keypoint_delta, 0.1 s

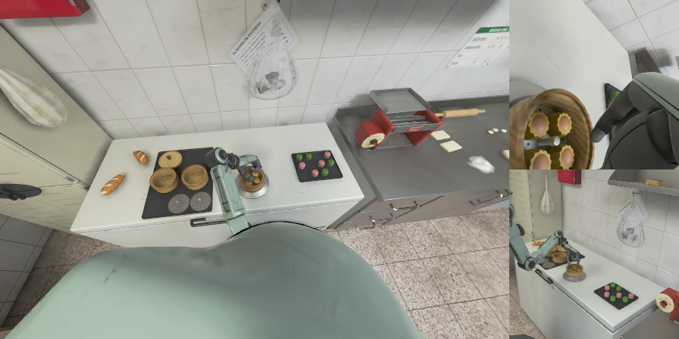R -8 731 463, 38 89 -24, 53 -1 85, 23, tips 20 27 149, 20 85 150, 8 53 89, -13 48 79. Base. Head 26 56. Camera 847, 0 83 56, 100 0 0

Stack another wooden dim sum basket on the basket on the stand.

R448485497492505504493506514t500500500i500500500m500500500r500500500 B500500500
